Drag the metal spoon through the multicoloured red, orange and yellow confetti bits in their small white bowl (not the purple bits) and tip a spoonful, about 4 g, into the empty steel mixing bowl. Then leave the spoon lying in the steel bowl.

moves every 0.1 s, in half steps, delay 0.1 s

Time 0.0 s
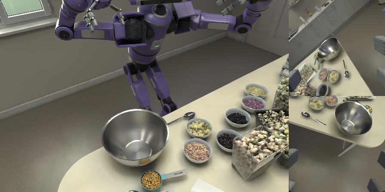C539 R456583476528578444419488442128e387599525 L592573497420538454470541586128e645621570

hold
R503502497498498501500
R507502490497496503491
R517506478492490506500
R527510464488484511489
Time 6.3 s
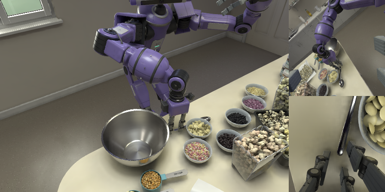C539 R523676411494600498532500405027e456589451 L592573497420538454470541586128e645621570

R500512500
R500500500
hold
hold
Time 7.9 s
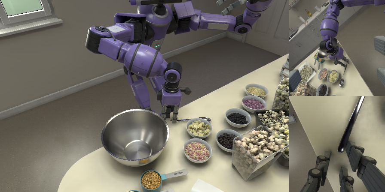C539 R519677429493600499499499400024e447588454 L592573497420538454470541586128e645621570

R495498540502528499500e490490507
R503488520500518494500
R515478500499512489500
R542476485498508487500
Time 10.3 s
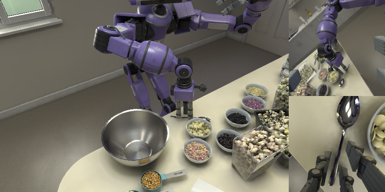C539 R539674430508600497474499404024e456587452 L592573497420538454470541586128e645621570

R501508498
R500508500
R500510500
R500510500
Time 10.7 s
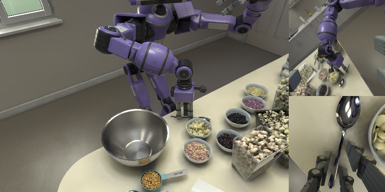C539 R540676430508600497474499404024e457587451 L592573497420538454470541586128e645621570

R500510500
R500512500
R500500500
hold
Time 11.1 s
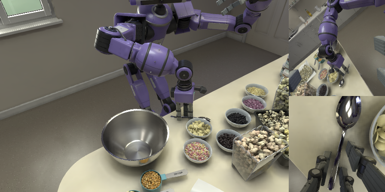C539 R540676430508600497473499404024e457588451 L592573497420538454470541586128e645621570

hold
hold
hold
hold
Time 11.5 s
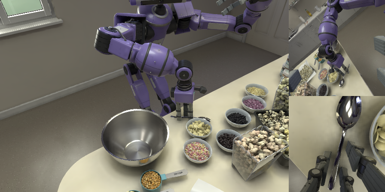C539 R540676430508600497474499404024e457588451 L592573497420538454470541586128e645621570

hold
R500498500500500500476
hold
hold
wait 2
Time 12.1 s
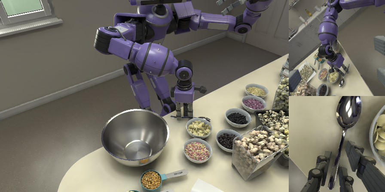C539 R539676430508600497474499404019e457587451 L592573497420538454470541586128e645621570

hold
hold
hold
R500494500501500498500
R499486502
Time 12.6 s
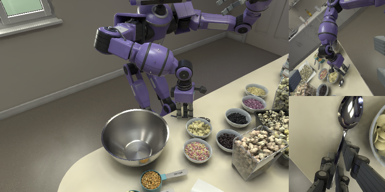C539 R539676430508600497474499404009e457587451 L592573497420538454470541586128e645621570

R499472504499500496500
R499458504497502495500
R499446502498504493500
R502440501500506492500
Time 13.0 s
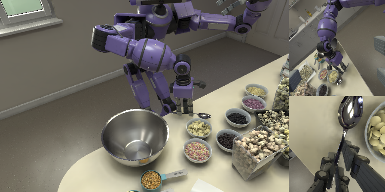C539 R539669430511599496473499404009e454586453 L592573497420538454470541586128e645621570

R503440497501512488500
R504442493501520488500
R505450489504526487500e480484513
R508460486504528485500
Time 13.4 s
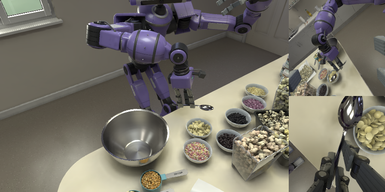C539 R540656429520598495461503408009e448583455 L592573497420538454470541586128e645621570

R511470482505530483500
R512474479504530480500
R511480476504530480500
R511482478506530481500
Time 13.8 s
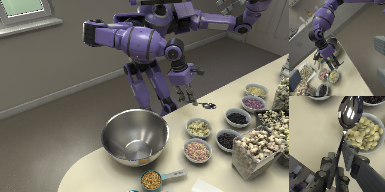C539 R543649425531595492442513419009e444581457 L592573497420538454470541586128e645621569

R512482479506530481500
R512482479506530479500
R512484479508530479500
R513486477511530482500
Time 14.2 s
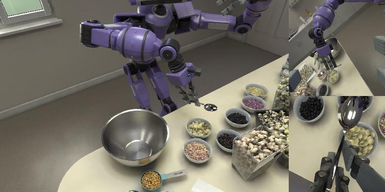C539 R545645420543590489428526436009e441582458 L592573497420538454470541586128e645621569

R513488477515528484500
R513488477515528484500
R513488477517528484500e504496499
R513488477519526485500
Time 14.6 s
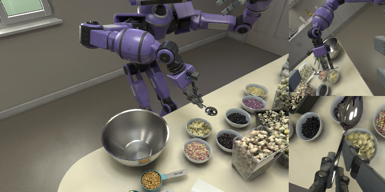C539 R548642415551585488420542457009e440583458 L592573497420538454469541586128e645621569

R513488477519526485500
R513488477519526485500
R513488477518526487500
R513490477520526489500
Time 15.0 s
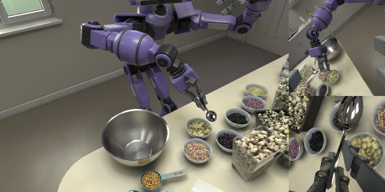C539 R551640410558580490419556481009e441583458 L592573497420538454469541586128e645621570

R512492479524524490500
R512492479526522491500
R512492479527522493500
R512494481528522496500
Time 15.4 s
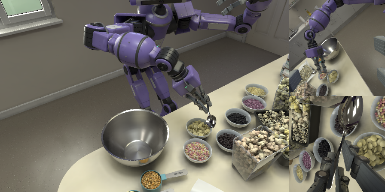C539 R554638406562578493422562504009e445584456 L592573497420538454469541586128e645621570

R510494480528520496500
R512494479527520493500
R512494479529520494500
R510496480530520496500
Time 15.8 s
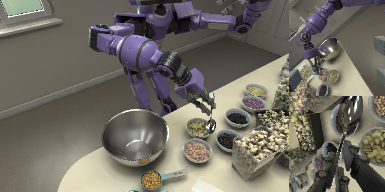C539 R557636401565576501428561533009e450586453 L592573497420538454469541586128e645621570

R510496480530520498500
R511500482527520500500
R511504484529518500500
R508506486531516501500
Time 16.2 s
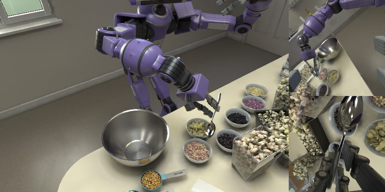C539 R559636397566574509435551557009e457588451 L592573497420538454469541586128e645621570

R508508486530516503500
R508510486530516505500
R508510486530516505500
R508510488530514505500
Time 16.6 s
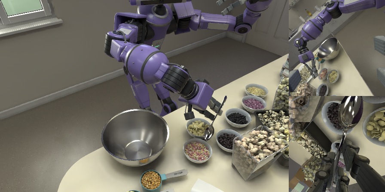C539 R561638393566572519443533575009e467591449 L592573497420538454469541586128e645621570

R507508490526512503500
R505506491520510502500
R504504493512506501500
R503502497508504502500
